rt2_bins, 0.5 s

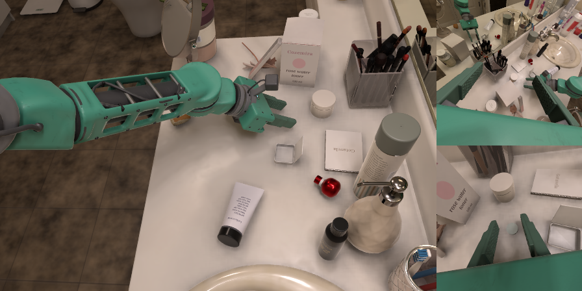R 439 153 22, 71 26 -65, 34 -94 0, 44. L 487 332 328, 47 -67 -57, -84 -54 -5, 104. Base. Camera 385 -345 642, -13 55 -82, 99 6 -11

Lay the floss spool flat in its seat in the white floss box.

0 129 128 123 128 128 128 148 128 128 128 128 128 128 0 128 128 128
